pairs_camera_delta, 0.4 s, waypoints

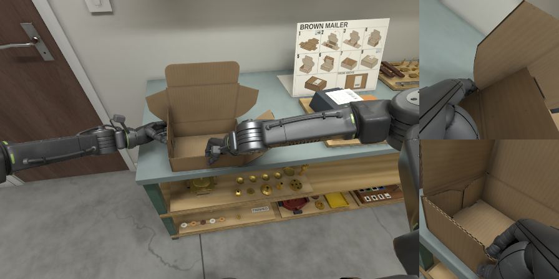R -2 70 607, -32 77 55, -34 -64 69, 0, tips 14 34 104, 17 45 105, 4 43 104, -11 40 101, -23 42 92. L -120 -22 626, 99 15 6, -2 47 -88, 81, tips 13 27 93, 17 -105 94, 3 -106 95, -10 -108 90, -25 -101 75. Base. Head -8 49. Camera 543, 0 -66 -75

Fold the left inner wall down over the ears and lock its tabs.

R: position x=+1 y=+3 z=+3 rotation rx=-0.1 ry=+0.2 rz=-0.1 thumb thumb_x=+0 thumb_y=+31 thumb_z=-18 index index_x=+0 index_y=-19 index_z=-10 middle middle_x=+0 middle_y=-5 middle_z=-2 ring ring_x=+2 ring_y=-4 ring_z=-2 little little_x=+0 little_y=+0 little_z=+0 | L: position x=+20 y=-1 z=+7 rotation rx=+0.8 ry=-15.2 rz=-6.0 thumb thumb_x=+0 thumb_y=+0 thumb_z=+0 index index_x=+1 index_y=+1 index_z=+0 middle middle_x=+0 middle_y=+0 middle_z=+1 ring ring_x=-1 ring_y=+7 ring_z=+4 little little_x=+0 little_y=-1 little_z=-1 | base forward=+0 left=+0 turn_left=+0.0
